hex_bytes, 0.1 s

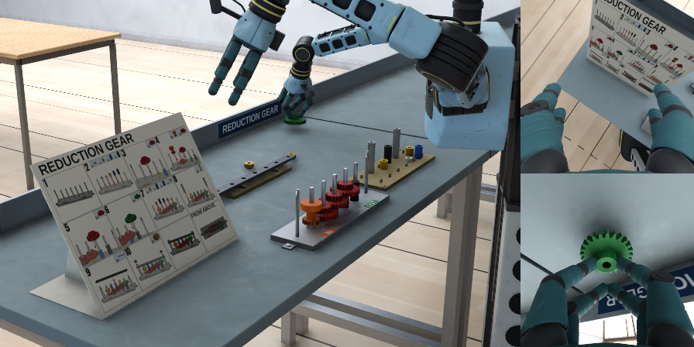R 99 678 2482, -15 94 31, -90 -1 -43, 18, tips 19 -18 130, 19 17 130, -19 7 127, -19 -5 127. L -59 331 1391, -47 88 1, 3 0 100, 112, tips 19 66 131, 19 -66 131, -19 -66 131, -19 66 131. Base. Camera 733, 0 34 94, 100 0 0

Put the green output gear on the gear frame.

8AF8947798147F982CF7A800800800800800800800800800800800800800800800800800800000800800800800800800800800800800800800800800800
